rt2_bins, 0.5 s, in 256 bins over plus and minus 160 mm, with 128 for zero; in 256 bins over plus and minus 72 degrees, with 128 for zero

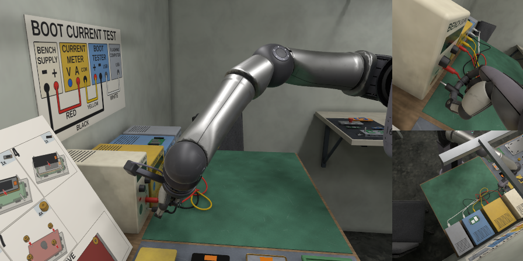R 586 -61 860, 36 -11 -93, -27 -96 0, 1, tips 16 28 90, 16 46 92, 5 38 52, -8 37 46. Base. Camera 557 522 1200, -8 -96 -26, -100 8 -1

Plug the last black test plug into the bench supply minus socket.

0 131 127 128 128 129 132 255 128 128 128 128 128 128 128 128 128 128 128 128 128 128 128
